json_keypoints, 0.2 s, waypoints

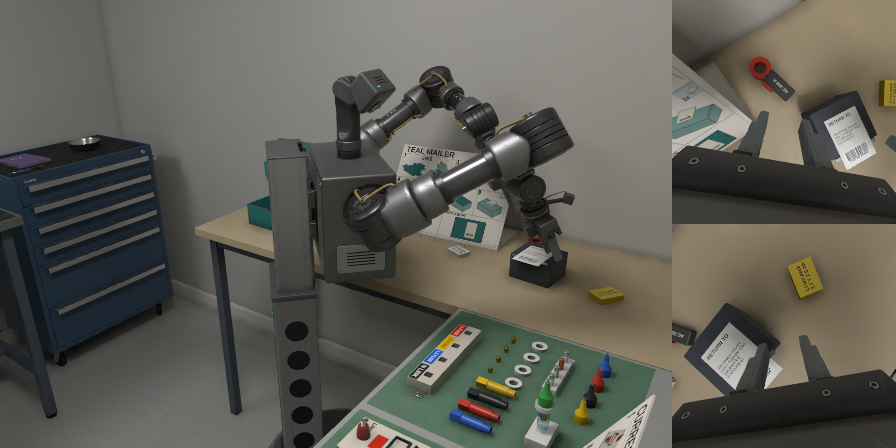R 566 -124 969, 44 0 -90, 0 -100 0, 40. L 562 110 1021, 43 -1 -90, -1 -100 1, 40. Base. Camera -171 -1411 1607, 12 92 -37, 99 -14 -3
{"right": {"points": [513.3, -123.6, 1077.1, 565.9, -94.2, 969.1, 565.6, -153.9, 969.2]}, "left": {"points": [510.6, 111.8, 1129.5, 561.9, 80.2, 1021.3, 562.2, 140.6, 1020.7]}, "base": [0.0, 0.0, 0.000]}

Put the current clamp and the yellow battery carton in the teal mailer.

{"right": {"points": [530.3, -145.8, 1074.3, 570.3, -85.8, 966.2, 594.1, -182.6, 967.2]}, "left": {"points": [540.7, 106.9, 1115.1, 590.2, 74.4, 1004.0, 571.9, 148.5, 1000.4]}}
